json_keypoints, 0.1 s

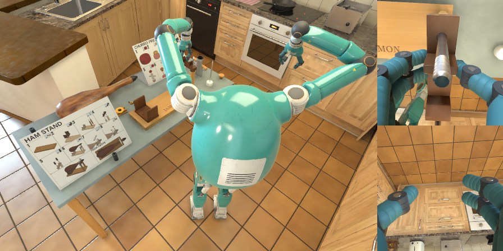R 353 -342 1179, 30 -28 -91, 72 70 2, 52, tips 0 -35 145, 12 34 146, -12 34 146. L 577 221 1041, -2 1 -100, 68 -73 -2, 24, tips 0 21 145, 12 -20 146, -12 -20 146. Base. Camera -640 268 1788, 66 -6 -75, -3 -100 5
{"right": {"points": [317.4, -308.9, 1288.0, 327.9, -367.3, 1177.7, 379.1, -317.4, 1179.3], "thumb": [0.0, -35.0, 145.3], "index": [11.5, 33.7, 146.3], "middle": [-11.5, 33.7, 146.3]}, "left": {"points": [578.8, 219.7, 1160.9, 591.7, 205.3, 1040.4, 561.7, 237.4, 1041.4], "thumb": [0.0, 21.1, 144.7], "index": [11.5, -20.1, 146.3], "middle": [-11.5, -19.9, 146.2]}, "base": [0.0, 0.0, 0.000]}

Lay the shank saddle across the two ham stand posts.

{"right": {"points": [317.4, -308.9, 1287.9, 327.8, -367.5, 1177.7, 379.1, -317.4, 1179.2], "thumb": [0.0, -35.3, 145.4], "index": [11.5, 33.6, 146.4], "middle": [-11.5, 33.6, 146.4]}, "left": {"points": [578.2, 219.9, 1157.6, 586.2, 210.8, 1037.3, 566.2, 232.1, 1037.9], "thumb": [0.0, -0.6, 135.3], "index": [11.5, -1.5, 139.3], "middle": [-11.5, -1.1, 139.3]}}
